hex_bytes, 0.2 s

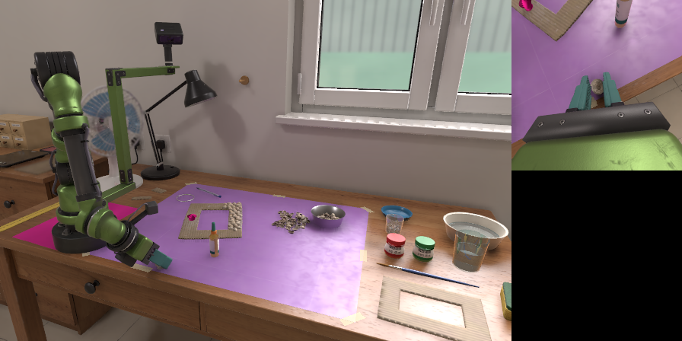R -233 481 723, 42 75 51, 77 0 -64, 24. Camera 502, 0 32 95, 100 0 0

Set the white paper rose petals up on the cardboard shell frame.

8AE80377A800800800C99
